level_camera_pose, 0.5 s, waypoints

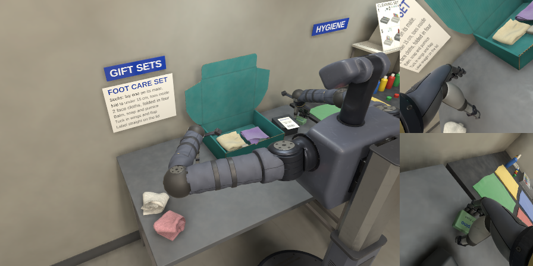R 586 990 1511, -8 99 -7, 71 10 70, 71, tips 15 4 124, 21 90 126, 4 90 125, -13 90 122, -27 89 109. L -56 846 1011, -1 100 0, 28 0 -96, 96, tips 15 13 123, 21 -106 124, 4 -106 125, -13 -107 121, -27 -101 104. Base. Camera 1809, -2 58 81, 100 3 0
R646748628492599493571510570071t500500500i500500500m500500500r500500500l500500500 L486711503499600500528500404096t500500500i500500500m500500500r500500500l500500500 B500500500

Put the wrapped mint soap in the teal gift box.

R646748628492599493571510570059t500510500i500494500m500495500r500495500l499498500 Lm500499499l499497498
